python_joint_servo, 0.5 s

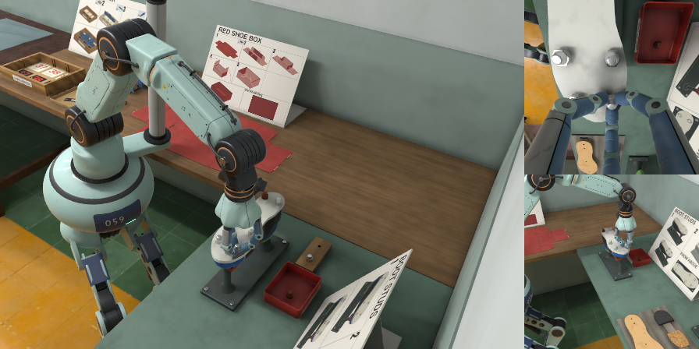R joints -13 23 80 -3 66 20, 522 114 172, 0 -1 -100, 99 -10 0, 11, tips 0 -14 146, 13 7 146, -11 7 146. Torso joints 175. Camera 1125 -283 915, -64 48 -60, 57 82 5
arm.servo_j([-0.221, 0.407, 1.396, -0.055, 1.155, 0.343])
arm.gripper.move(0.011)
arm.move_thumb(0.000, -0.014, 0.146)
arm.move_index(0.013, 0.007, 0.146)
arm.move_middle(-0.011, 0.007, 0.146)
torso.move(0.175)

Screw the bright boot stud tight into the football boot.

arm.servo_j([-0.222, 0.409, 1.394, -0.054, 1.152, 1.442])
arm.gripper.move(0.000)
arm.move_thumb(0.000, -0.003, 0.141)
arm.move_index(-0.001, 0.000, 0.139)
arm.move_middle(0.001, -0.002, 0.138)
